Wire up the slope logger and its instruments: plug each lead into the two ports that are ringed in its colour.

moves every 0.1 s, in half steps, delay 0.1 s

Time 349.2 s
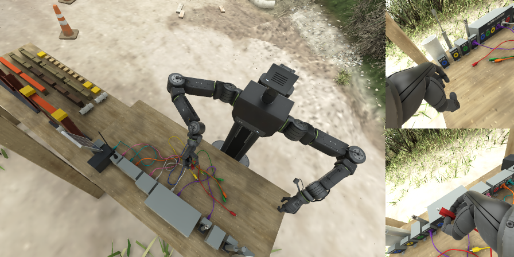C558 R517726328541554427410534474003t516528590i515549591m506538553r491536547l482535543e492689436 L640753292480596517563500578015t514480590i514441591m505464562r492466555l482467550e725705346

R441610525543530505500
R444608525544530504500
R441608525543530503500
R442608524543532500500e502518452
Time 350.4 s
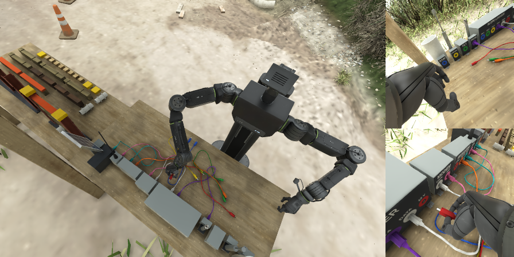C558 R492782331513587453419537545003t516528590i515549591m506538553r491536547l482535543e497703409 L640753292480596517563500578015t514480590i514441591m505464562r492466555l482467550e725705346

R483542474504520495500t502523485i505478484
R486524480503514497500
R489512485501510498500
hold
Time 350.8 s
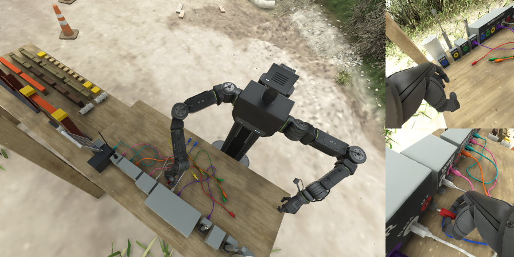C558 R490787327511588454424538554003t514528590i515549591m506538553r491536547l482535543e500708402 L640753292480596517563500578015t514480590i514441591m505464562r492466555l482467550e725705346

hold
hold
hold
R494496492496504502500
R490496484495508503500
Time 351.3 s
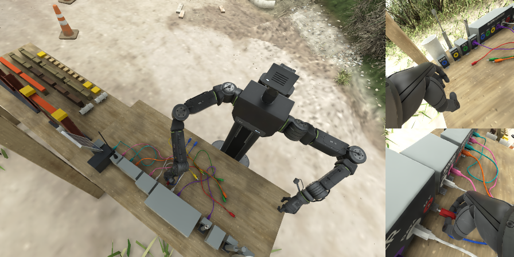C558 R489788326510588453425538555003t514528590i515549591m506538553r491536547l482535543e501708402 L640753292480596517563500578015t514480590i514441591m505464562r492466555l482467550e725705346

R487496481495508503500
R489496482
R489498488
R492498491
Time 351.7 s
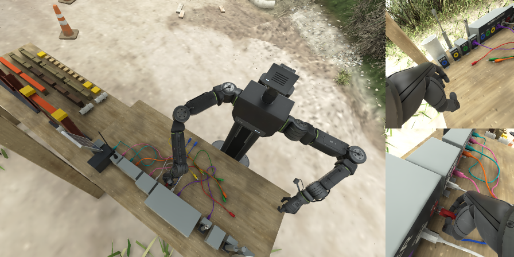C558 R487787323507587451427538556003t514528590i515549591m506538553r491536547l482535543e502709399 L640753292480596517563500578015t514480590i514441591m505464562r492466555l482467550e725705346

R492500493
R494498492
hold
hold
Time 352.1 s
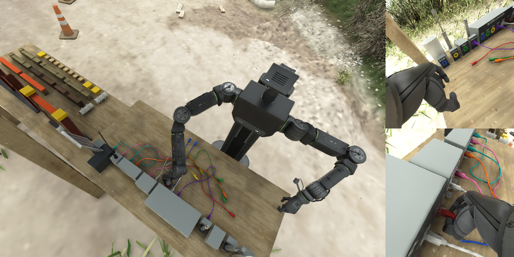C558 R486787322507587451427538557003t513528589i515549591m506538553r491536547l482535543e503709398 L640753293480596517563500578015t514480590i514441591m505464562r492466555l482467550e725705346

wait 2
R497498495
R495498490
R494498489
R495498488
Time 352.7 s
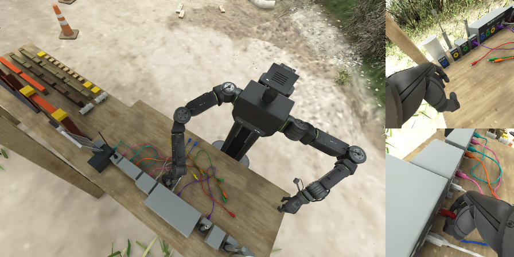C558 R486787321507587451427538557003t513529589i515550591m506538553r491536547l482535543e503710397 L640753293480596517563500578015t514480590i514441591m505464562r492466555l482467550e725705346

R495496488
R495496485
R493496483
R495498485
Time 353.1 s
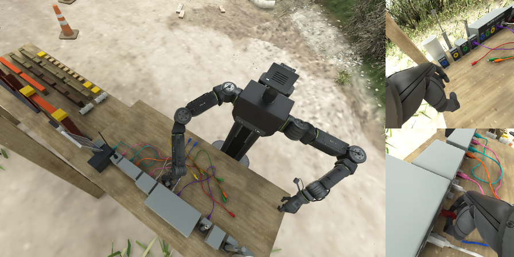C558 R485787320507587451427538557003t512529589i515550591m506538553r491536547l482535543e504710396 L640753293480596517563500578015t514480590i514441591m505464562r492466555l482467550e725705345

R495496485
R493496483
hold
hold
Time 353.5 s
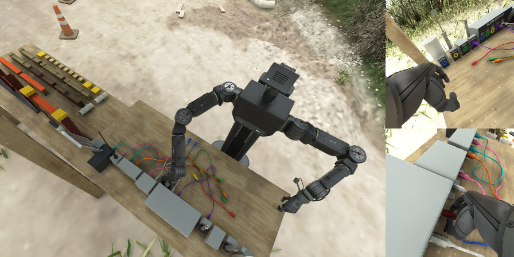C558 R485787319507587451427538557002t511529589i515550592m506538553r491536547l482535543e505711395 L640753293480596517563500578015t514480590i514441591m505464562r492466555l482467550e725705345

hold
hold
R498498496
R502498501e496490502
R502500504t508521487i506476483
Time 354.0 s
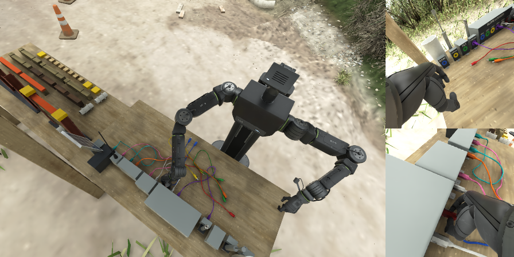C558 R485787319507587451427538557002t511529589i515550592m506538553r491536547l482535543e504710396 L640753293480596517563500578015t514480590i514441591m505464562r492466555l482467550e725705345

R503498505
hold
Rt504517491i504481488
Rt501506497i502492497
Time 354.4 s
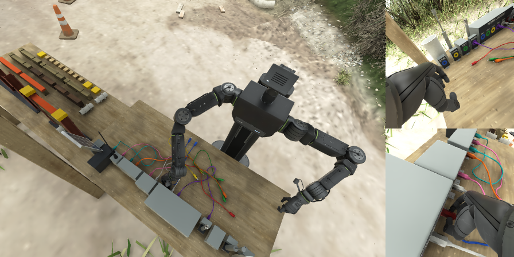C558 R485787320507587451427538557003t512529589i515550592m506538553r491536547l482535543e504709396 L640753292480596517563500578015t514480590i514441591m505464562r492466555l482467550e725705346

R500498500t499500500i500499500
Rt499499500i499501500
Rt499499499i499501499
Rt500498499i500501499
Rt501495501i500505499m500500501r500499501l500500501
